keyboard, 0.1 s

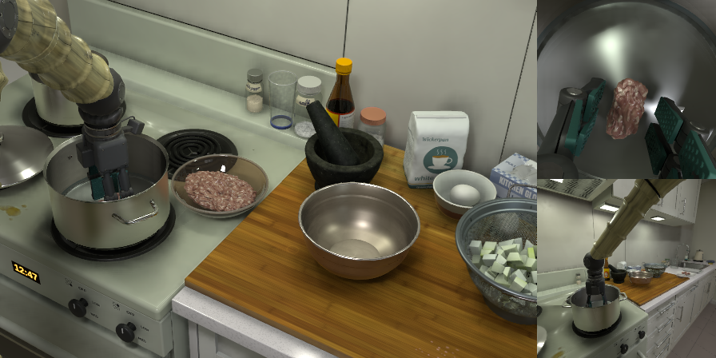R -273 914 1153, 0 100 0, 53 0 -85, 55. Camera 964, 1 60 80, 100 -2 0

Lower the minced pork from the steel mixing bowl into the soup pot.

-
